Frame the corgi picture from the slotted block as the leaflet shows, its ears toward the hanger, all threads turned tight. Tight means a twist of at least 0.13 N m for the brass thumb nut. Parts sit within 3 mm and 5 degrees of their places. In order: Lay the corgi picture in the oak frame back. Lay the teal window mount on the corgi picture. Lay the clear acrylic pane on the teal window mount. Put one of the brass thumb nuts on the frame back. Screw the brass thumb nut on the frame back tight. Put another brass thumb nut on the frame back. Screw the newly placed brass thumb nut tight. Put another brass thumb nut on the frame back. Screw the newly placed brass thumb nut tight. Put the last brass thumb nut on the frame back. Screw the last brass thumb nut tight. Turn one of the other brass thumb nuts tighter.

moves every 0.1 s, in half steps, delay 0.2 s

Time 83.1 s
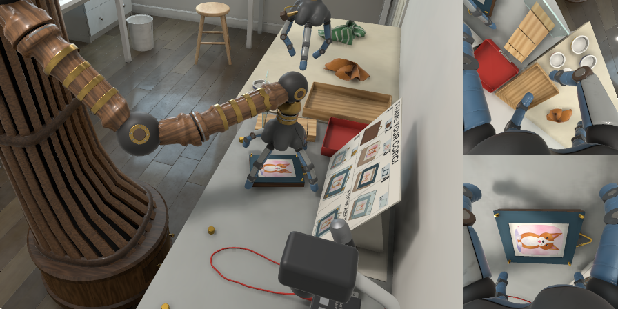C539 R539700481495600500571503430195t500365660i637500663m500637662r363500662e445643445 L564642562500600500402501519056t500538679i646500658m500462679r354500658e494580641

R498486499501500498500t500505505i494500503m500494503r506500503 L488498493
R497462497503500497500i494500503 L471498482501500498500
R491444492506498487500i495500502m500494502r505500502 L451500471
R481440485510494472500t500502501i498500501m500497502r503500502e448532463 L436500461500500497500e499508502
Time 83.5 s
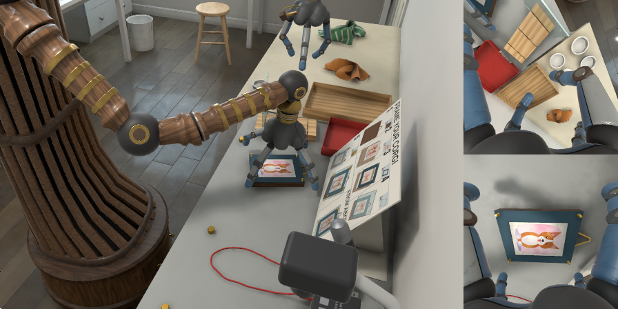C539 R539698481496600500571503430195t500366662i635500664m500635663r366500663e445643445 L563642561501600500402501519056t500538679i646500658m500462679r354500658e494580641

R472444480516490459500i499500500m500499500r501500500e415554459 L426500455498500496500e499508502
R468450476518486450500 L423498453e500510497
R466456475517486447500 L424502454500500497500e503510490
R469458475517488444500 L432504457
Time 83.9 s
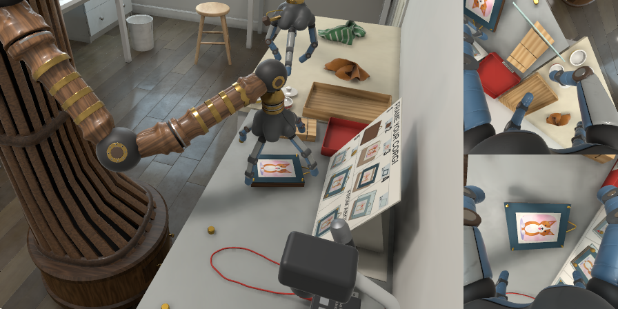C539 R536684477524596511575489435195t500370664i631500665m500630665r370500665e426654437 L547643552504600499402504519056t500538679i646500658m500462679r354500658e493582643

R472460477516488446500 L442506463498500499500
R472462480513490449500 L453508469498500499500
R472464480513492449500 L462510477
R475466480510492449500 L477514487
